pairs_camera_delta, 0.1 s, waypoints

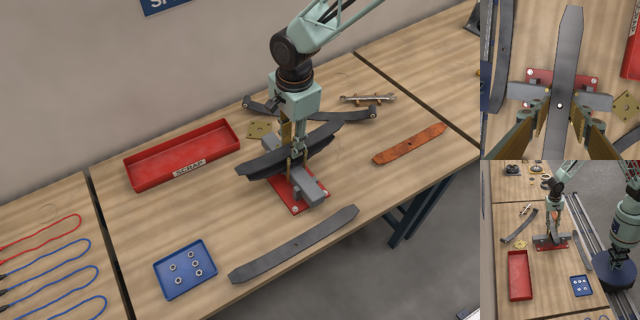R 152 -46 1006, 9 60 79, -47 -67 57, 44. Base. Camera 960, -9 -60 -79

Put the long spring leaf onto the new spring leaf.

position x=+1 y=+4 z=+5 rotation rx=+0.1 ry=-0.2 rz=+0.2 grip=-10 | base forward=+0 left=+0 turn_left=+0.0
